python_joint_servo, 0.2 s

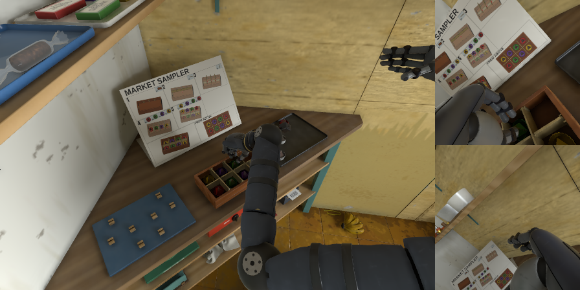R joints 78 24 -51 144 25 -103 146, 440 4 418, 52 84 -19, 85 -53 0, 96, tips 15 -12 123, 21 106 124, 4 106 125, -13 107 122, -28 104 102. L joints 45 48 -43 101 28 -79 46, 616 325 73, 8 12 -99, -97 -21 -10, 13, tips 15 -33 125, 24 -61 126, 7 -61 125, -9 -41 64, -21 -39 58. Torso joints 659. Camera 125 591 693, 65 -26 -71, -41 -91 -3
right.servo_j([1.358, 0.423, -0.894, 2.510, 0.432, -1.806, 2.552])
right.gripper.move(0.096)
right.move_thumb(0.015, -0.012, 0.123)
right.move_index(0.021, 0.106, 0.124)
right.move_middle(0.004, 0.106, 0.125)
right.move_ring(-0.013, 0.107, 0.122)
right.move_little(-0.028, 0.104, 0.102)
left.servo_j([0.788, 0.839, -0.742, 1.755, 0.495, -1.381, 0.803])
left.gripper.move(0.013)
left.move_thumb(0.015, -0.033, 0.125)
left.move_index(0.024, -0.061, 0.126)
left.move_middle(0.007, -0.061, 0.125)
left.move_ring(-0.009, -0.041, 0.064)
left.move_little(-0.021, -0.039, 0.058)
torso.move(0.659)

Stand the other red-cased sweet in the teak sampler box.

right.servo_j([1.360, 0.423, -0.890, 2.507, 0.437, -1.805, 2.550])
left.servo_j([0.869, 0.798, -0.775, 1.733, 0.546, -1.397, 0.746])
left.gripper.move(0.014)
left.move_index(0.024, -0.061, 0.125)
left.move_ring(-0.010, -0.041, 0.065)
left.move_little(-0.021, -0.040, 0.059)
torso.move(0.658)
